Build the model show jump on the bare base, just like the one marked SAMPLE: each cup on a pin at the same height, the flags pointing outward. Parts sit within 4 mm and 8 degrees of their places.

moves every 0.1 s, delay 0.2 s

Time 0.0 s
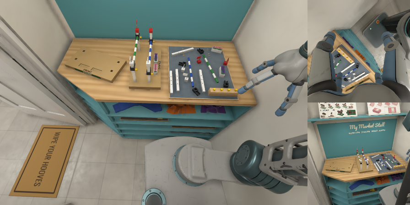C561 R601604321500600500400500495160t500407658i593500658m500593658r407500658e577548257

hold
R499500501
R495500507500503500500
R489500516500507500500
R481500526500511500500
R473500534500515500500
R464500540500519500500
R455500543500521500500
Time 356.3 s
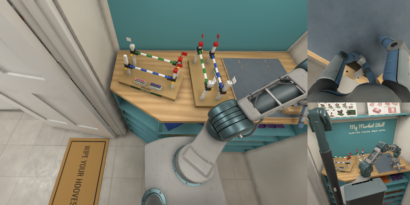C561 R680664339510599507600490498019t500489657i583500657m500527661r376500638e612571312

Rt500479499i532500487m500502497
Rt500483500i524500489m500497498
Rt500488500i519500489m500495499
Rt500493501i509500494
Rt500497502i506500496m500498500
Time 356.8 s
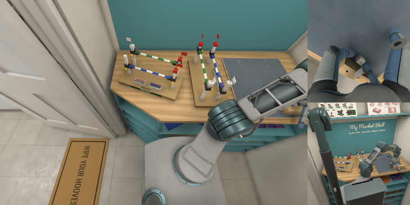C561 R680664339510599507600490498046t500467656i613500646m500532658r376500638e612571312

Rt500500502i505500496
Rt500501502i504500496m500499500
Rt500502502i503500497
Rt500503502
Rt500503501
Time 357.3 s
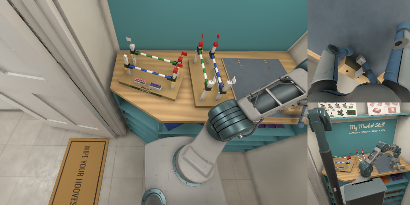C561 R680664339509599507600491498044t500466657i623500639m500529658r376500638e612571312

Rt500504501
Rt500504500
Rt500504500
R502502500t500503499
hold
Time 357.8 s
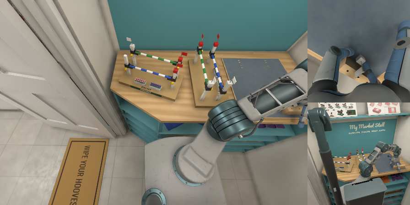C561 R680664339509599507600491498040t500470659i624500638m500529658r376500638e612571312

Rt500502499
R501501500499500500500
R502501501498500502500
R504501502497500503500
R505501502497500504500t500499500
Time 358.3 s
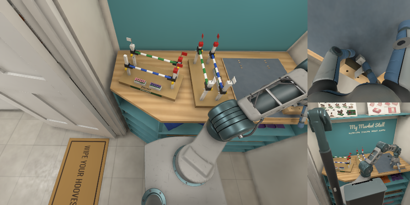C561 R680664339509599507600491498037t500473657i624500638m500529658r376500638e612571312

R505501502497500505500
R504500501497500504500
R502500501498500503500t500499500
hold
hold
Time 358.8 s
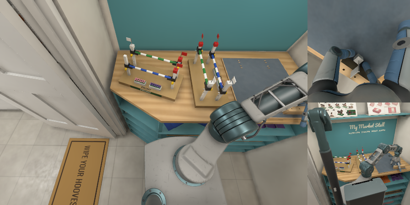C561 R682665340501600501600499498038t500472657i624500638m500529658r376500638e618578314

R500500500
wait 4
Rt500505500m500494500
hold
Rm500494500
Rt500505500m500494500
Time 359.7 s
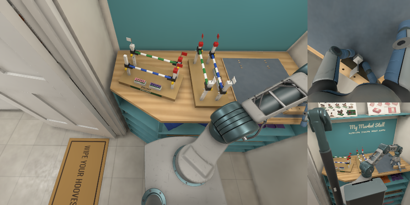C561 R682665340500600500600500498034t500474657i624500638m500526658r376500638e618578314

Rt500505500m500494500
Rt500505500m500494500
Rt500505500m500494500
Rt500501500m500498499
Rt500503498i499500501m500494497r501500501
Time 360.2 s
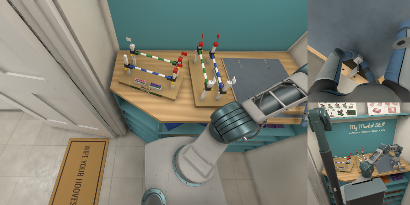C561 R682665340500600500600500498019t500481658i624500638m500518658r376500638e618578314

Rt500506496i496500503m500490494r504500504
Rt500506497i493500506r507500506
Rr507500506
R500499500i493500505r507500506
R500498500i493500505m500491496r507500505
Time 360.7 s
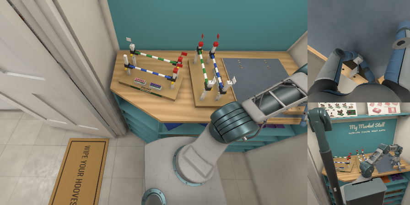C561 R682665340500600500600500498016t500482657i619500642m500517657r380500642e618578314

R500495500i493500505r507500505
R500492500i493500505r506500505
R499485501500499500500i493500504r507500505
R497475501500497500500i493500504
R489467503500488500500i493500504r501500501
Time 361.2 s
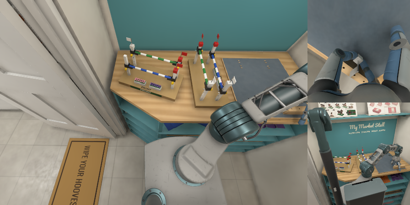C561 R682662340500600500600500498017t500481657i610500649m500517657r390500649e617577313

R476463505499474500500r498500498
R466465508499463500500i496500503
R462471509500457500500i495500503
R462478509500454501500
R461481509499453501500
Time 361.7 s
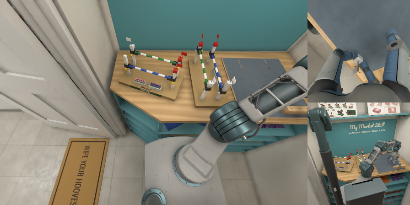C561 R671645342501600500592499540017t500481657i602500654m500517657r391500650e605564312

R461482509499452500500
R462482509500452500500
R462483508499453501500
R463483508499453501500
R463483509500452501500
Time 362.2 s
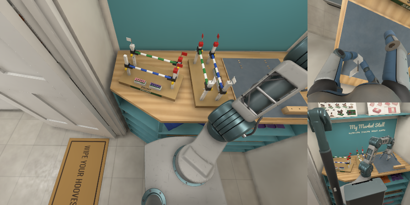C561 R651634347501600501527499596017t500481657i598500655m500517657r391500650e588554310

R463483509500452501500
R464484508499452500500
R464484509499452500500
R464484508500452501500
R464483508500453501500
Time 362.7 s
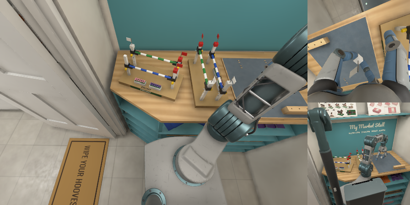C561 R631626352501600500442500582017t500481657i598500655m500517657r391500650e575549304

R459481509500456501500
R452478512500461500500
R446476513500468500500
R442475514500476501500
R439477514499480501500
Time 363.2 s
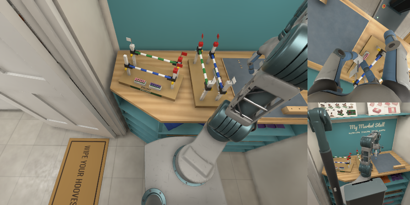C561 R608615357501600500401501515017t500481657i598500655m500517657r391500650e565548297

R438479515499481500500
R436482515500481500500
R436486515500480500500
R436490515500479500500
R435494516500479500500
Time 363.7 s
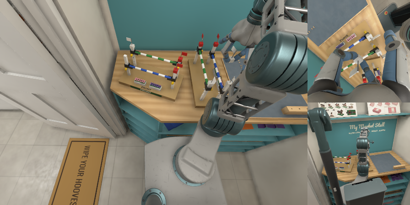C561 R575604365500600501403500476017t500481657i598500655m500517657r391500650e555548295

R434499516499480500500
R434502516499480501500
R434505517500481501500
R434507516501482501500
R434508515501482500500
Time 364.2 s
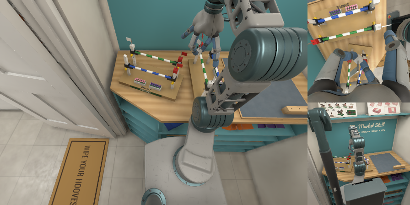C561 R543601372500600499417500444017t500481657i598500655m500517657r391500650e549548301

R434508515500483500500
R434508516500485500500
R434509516501487500500
R435509515501488501500
R435508515501488501500
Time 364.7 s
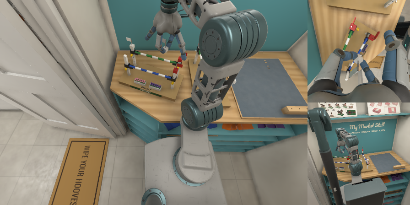C561 R504606381500600499441500419016t500481657i598500655m500517657r391500650e532549318

R435509516501490500500e453512526
R435511516500491500500e444514521
R442515514501493500500e444514513
R454521511501495501500e456513508
R472521507501497501500e474510505
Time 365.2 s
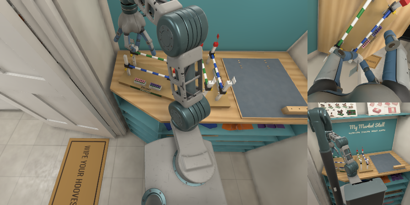C561 R469611389501600499458499409016t500481657i598500655m500517657r391500650e505556330

R489515504e490504502
R499508502501499501500
hold
R501501501500500500500
hold
